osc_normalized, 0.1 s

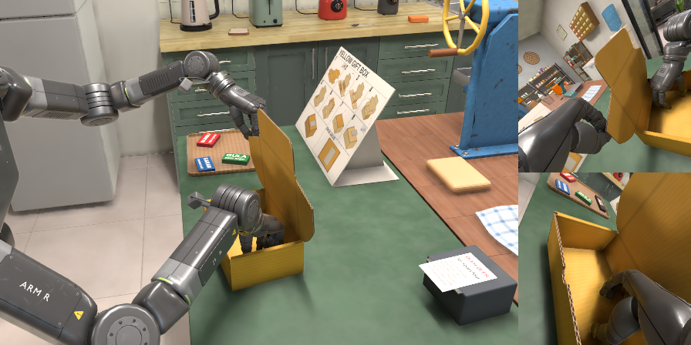R 516 2 17, 0 1 -100, 65 76 0, 48, tips 14 13 124, 24 75 125, 6 77 125, -10 40 65, -21 39 58. L 570 222 181, 15 -23 -96, -70 66 -27, 0, tips 15 -46 123, 23 -51 125, 6 -49 124, -10 -40 62, -21 -40 56. Base. Camera 331 -809 688, 20 85 -49, 97 -25 -3

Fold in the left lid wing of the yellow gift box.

[0.000, 0.000, 0.000, 0.000, 0.000, 0.000, 0.05, 0.000, 0.000, 0.000, 0.000, 0.000, 0.000, 0.000, 0.000, 0.000, 0.000, 0.000, 0.000, 0.000, 0.000, 0.000, -0.066, -0.017, -0.007, -0.028, 0.002, 0.008, 1.00, 0.000, 0.000, 0.000, 0.000, 0.000, 0.000, 0.000, 0.000, 0.000, 0.000, 0.000, -0.011, 0.000, 0.003, -0.008, 0.000, 0.000, 0.000]
